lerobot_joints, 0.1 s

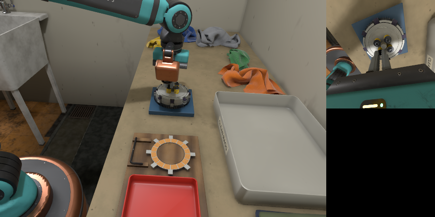R joints 1 3 103 0 74 120, 681 -7 94, 0 0 -100, 86 -50 0, 8. Camera 421 -573 460, 31 73 -61, 93 -37 4
{"j1.pos": 0.7, "j2.pos": 3.3, "j3.pos": 103.0, "j4.pos": 0.1, "j5.pos": 73.7, "j6.pos": 119.6, "grip.pos": 7}

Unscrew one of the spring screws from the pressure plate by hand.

{"j1.pos": 0.6, "j2.pos": 3.3, "j3.pos": 103.0, "j4.pos": 0.0, "j5.pos": 73.7, "j6.pos": 85.7, "grip.pos": 0}
